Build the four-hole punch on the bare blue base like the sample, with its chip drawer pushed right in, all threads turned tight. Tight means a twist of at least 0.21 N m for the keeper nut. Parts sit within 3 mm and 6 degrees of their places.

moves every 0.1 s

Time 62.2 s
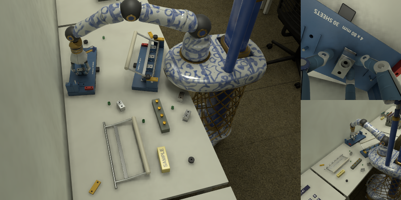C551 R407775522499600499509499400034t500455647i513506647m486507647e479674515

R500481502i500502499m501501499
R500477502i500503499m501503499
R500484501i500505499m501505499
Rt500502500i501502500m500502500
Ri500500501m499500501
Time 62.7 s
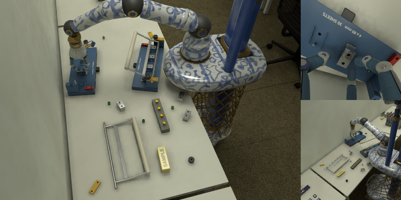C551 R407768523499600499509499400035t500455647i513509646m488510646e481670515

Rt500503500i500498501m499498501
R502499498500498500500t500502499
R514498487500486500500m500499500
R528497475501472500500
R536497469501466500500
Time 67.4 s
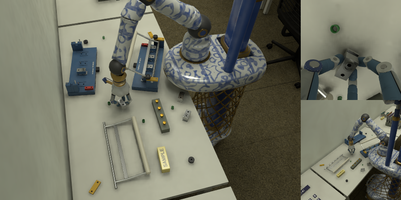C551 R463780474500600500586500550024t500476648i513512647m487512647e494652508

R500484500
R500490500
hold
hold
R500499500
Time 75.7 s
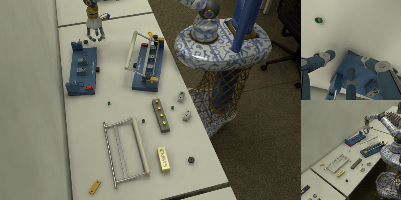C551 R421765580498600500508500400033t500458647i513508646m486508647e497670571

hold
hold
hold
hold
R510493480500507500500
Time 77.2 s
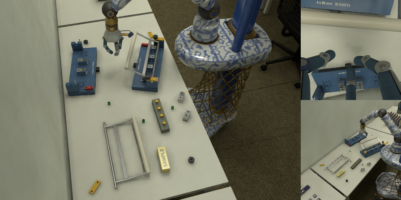C551 R452749533498600500446499416033t500458647i513507646m486508647e521642545

R538488463500519499500
R540492465500519499500
R541495466500519499500
R542499468500519499500e527490486
R543503470499520499500e525492487
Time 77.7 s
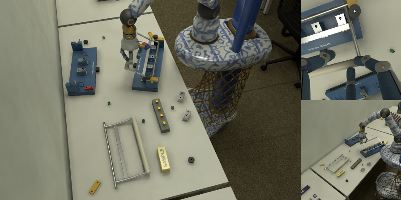C551 R477746512499600500417499444033t500458647i513507646m486508647e537634537

R545507472499520499500
R546509473500520499500
R546510475500520499500
R547513477500521499500
R547516480500521499500
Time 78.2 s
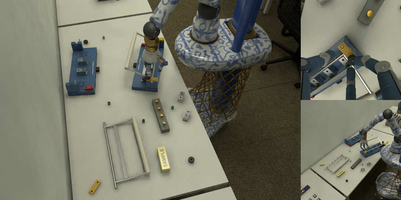C551 R500751499499600500403499477033t500458647i513507646m486508647e549631531

R546518482500521499500
R545521485500521499500
R546524487500521499500
R543525489499519499500
R539526491499518500500
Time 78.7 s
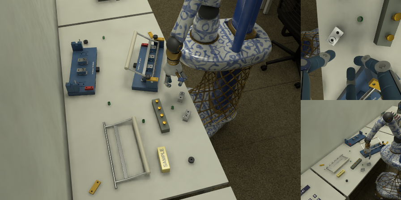C551 R528765490500600500402500519033t500458647i513507646m486508647e558633522

R532526494500515500500
R524524496500511499500
R512514498
R503503499499501500500
R500499500
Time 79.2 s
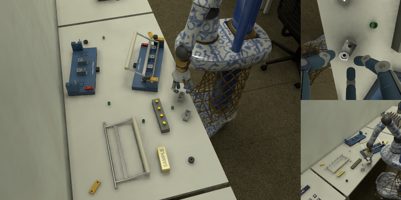C551 R536773488500600500405500533033t500458647i513507646m486508647e561638515

R500500500500500500500
R500500500
hold
R500501500
R499512499
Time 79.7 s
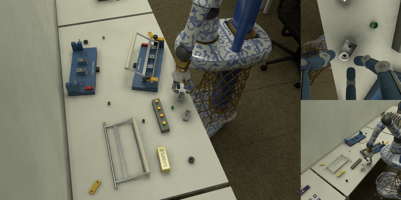C551 R536774488500600500405500533033t500458647i513507646m486508647e561638515

R499523497
R500523497
R502516499
R501508500
hold
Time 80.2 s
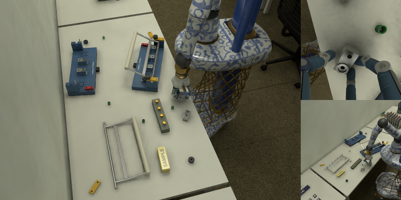C551 R536783487500600500405500533033t500458647i513507646m486508647e556644508

hold
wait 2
Rt500511500
Rt500515501
Rt500515500
Rt500516499
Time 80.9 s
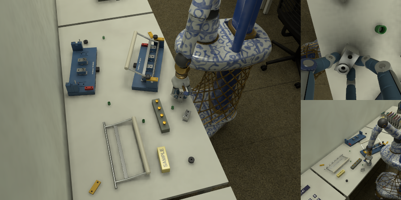C551 R536783487500600500405500533026t500469648i513508647m486509647e556644508

Rt500517498m501498500
Rt500518496m501496499
R500500501t500522493i500494499m501492498
Rt500524489i499490498m501487497
Rt500525487i499485497m502483496
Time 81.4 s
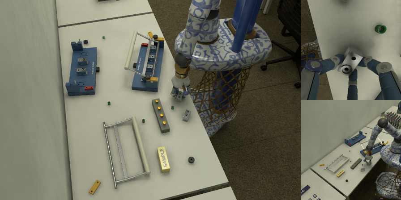C551 R536783487500600500405500533025t500476649i514513647m486513648e556644509

Rt500524487i497483496m505482494
hold
hold
R500495500
R500489500
R500485500
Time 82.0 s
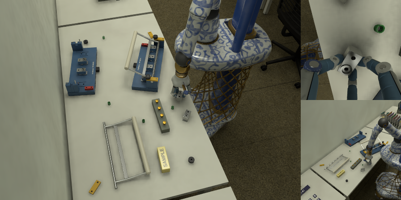C551 R536781487500600500405500533024t500476648i513512648m486512647e557642510

R500485500
R500490500
hold
hold
hold
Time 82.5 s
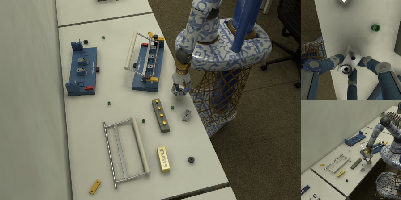C551 R536777487500600500405500533024t500476648i513512648m486512647e560640512

R500481500
R500465500
R501474501
R500491500
hold
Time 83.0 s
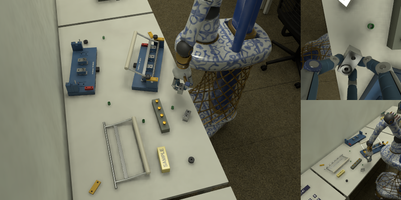C551 R536767487500600500405500533024t500476648i513512648m486512647e564634519

hold
B501501500
B506506500
B516516500
B526526500
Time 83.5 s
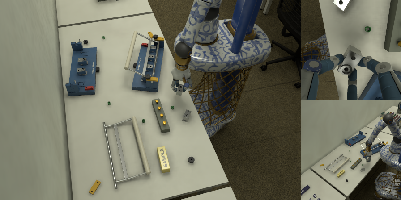C551 R534767483500600500405500533024t500476648i513512648m486512647e562634515

B533532500
B533532501
R500499501 B529528501
B521520500
B510510500
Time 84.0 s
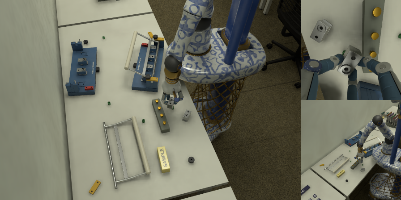C551 R522767463500600501405500532024t500476648i513512648m486512647e550634496

hold
hold
hold
hold
hold
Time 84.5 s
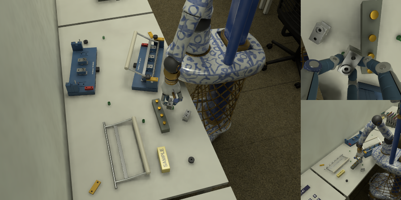C551 R522767463500600500405500532024t500476648i513512648m486512647e550634495

R488485502500504500500
R475473502500508500500
R465475504500510500500
R458483505500512500500
R453489507500514500500
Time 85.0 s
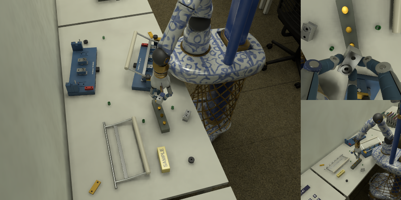C551 R508757465500600500411500546024t500476648i513512648m486512647e547632500

R450492508501515501500
R451493509501514501500
R452494511500514501500
R451494513500514501500
R451494514500514501500
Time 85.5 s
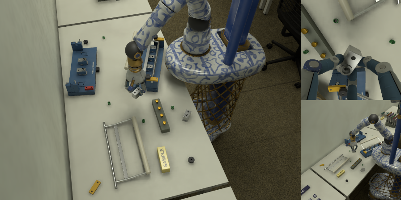C551 R480753471500600501428499569024t500476648i513512648m486512647e535637497

R452494514500514501500
R452494516500513501500
R453494517500513501500
R454494519500513501500
R453494521500513501500
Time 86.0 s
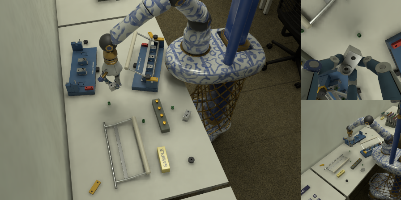C551 R453751480500600502448498585024t500476648i513512648m486512647e521645495

R454494521499513501500
R455494522499513501500
R456494524500513501500
R456494525500513501500
R457495526500512501500
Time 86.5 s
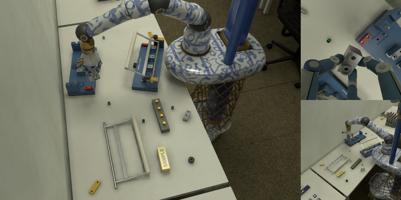C551 R431748491500600502469498595024t500476648i513512648m486512647e504656499

R460498526500512501500
R464502524500511501500
R470511520500509501500
R478521515500507501500
R487531509
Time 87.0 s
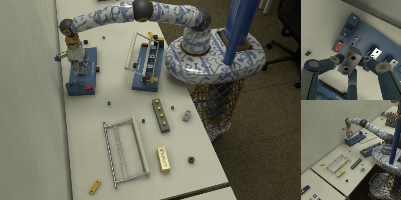C551 R410752505500600502490498600024t500476648i513512648m486512647e490671507

R494538505500502501500
R498538502e494520495
R500533500
R501519499
R501505500
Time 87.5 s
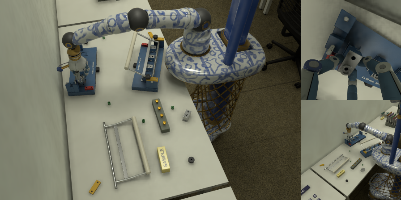C551 R408770506499600502492498600024t500476648i513512648m486512647e486681506

hold
R500499500
hold
R499501501500500501500
R499503501
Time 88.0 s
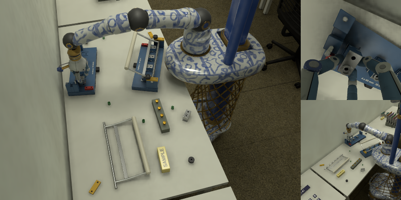C551 R408771506498600502492497600024t500476648i513512648m486512647e486681505

R499503501500500501500
R499503501
R500504500500500501500
R500504500
hold
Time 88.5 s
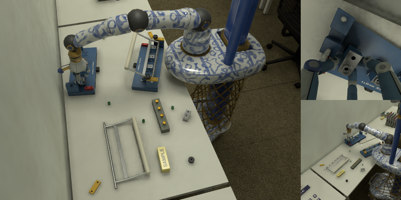C551 R408774507497600503492497600024t500476648i513512648m486512647e486682505

hold
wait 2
R500504500
R500508500
R500505500
hold
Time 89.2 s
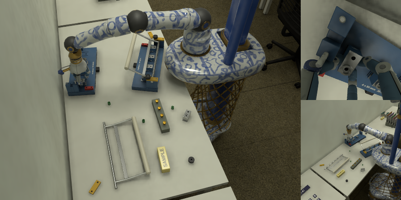C551 R408776507497600503492497600024t500476648i513512648m486512647e485683505

hold
Rt500488500i500494498m500494499
Rt500487499i500490497m500490498
Rt500489498i500488496m501487497
R501500498t500486498i500487496m501487497
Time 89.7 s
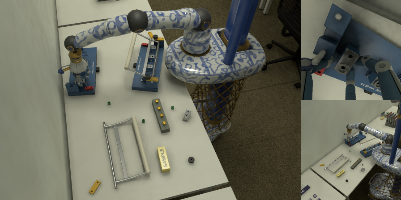C551 R408776508497600503492497600028t500465647i513507646m486507646e485683506

Rt500488499m502489497
Rt500493501i499491498m502492498
Ri499494499m502495499
hold
hold
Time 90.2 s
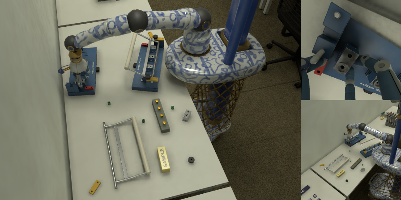C551 R408776508497600503492497600034t500455647i514506646m487505647e485683506

hold
hold
R500495496
R500488497
R500481498
R501477498t500501500i499503500m500504499
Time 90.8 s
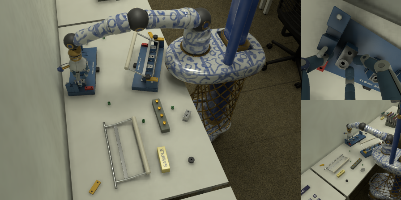C551 R408771508497600503492497600033t500455647i514504646m487504647e486680506

R501484498i498507501m499508500
R500495500t500502500i499507501m499507501
Rt500502500i501502501m499501501
Ri501498500
Rt500502499m500498500
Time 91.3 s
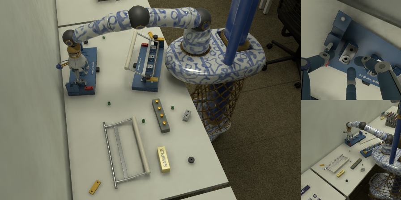C551 R408767507497600502492497600034t500457647i513508647m486509647e487678506

hold
R501488500
R501467499
R506458494500499500500
R512464488500497499500
